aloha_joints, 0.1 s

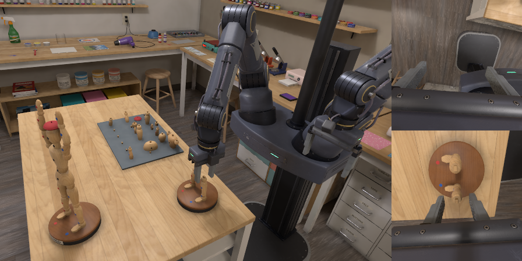R joints -36 55 -15 93 -9 42 -53, 463 1 123, 0 0 -100, -100 6 0, 45. L joints 1 -14 0 137 -23 59 13, 240 256 265, 0 0 -100, 0 -100 0, 110. Torso joints 591. Base. Camera 923 499 707, -54 -66 -52, -80 60 7
[0.009, -0.245, 0.008, 2.398, -0.409, 1.028, 0.219, 1.00, -0.620, 0.965, -0.253, 1.619, -0.158, 0.735, -0.928, 0.41, 0.591, 0.000, 0.000, 0.000]

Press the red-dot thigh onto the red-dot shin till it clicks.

[0.009, -0.242, 0.007, 2.399, -0.410, 1.024, 0.220, 1.00, -0.576, 0.856, -0.272, 1.711, -0.180, 0.736, -0.986, 0.41, 0.592, 0.000, 0.000, 0.000]
